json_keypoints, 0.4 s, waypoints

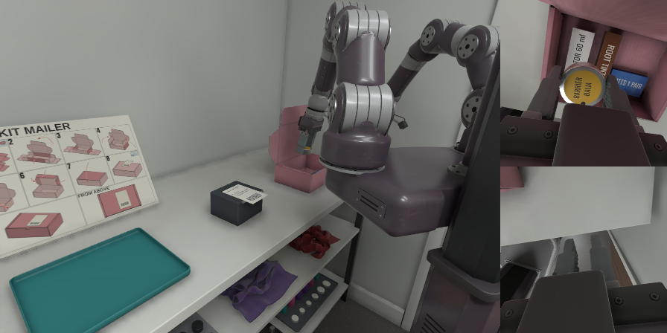R 514 -257 123, 11 7 -99, 54 -84 0, 20. L 504 59 142, 15 13 -98, 59 -81 -1, 54. Base. Camera -399 552 423, 90 -28 -34, -29 -96 4
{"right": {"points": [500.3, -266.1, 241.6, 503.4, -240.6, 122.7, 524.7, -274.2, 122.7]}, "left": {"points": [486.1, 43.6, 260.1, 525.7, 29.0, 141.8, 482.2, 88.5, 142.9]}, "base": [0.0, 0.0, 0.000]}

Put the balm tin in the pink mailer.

{"right": {"points": [500.9, -266.7, 241.1, 503.9, -241.2, 122.2, 525.2, -274.8, 122.2]}, "left": {"points": [557.1, -38.7, 226.2, 595.5, -52.9, 108.7, 560.1, 2.8, 108.9]}, "base": [0.0, 0.1, 0.000]}
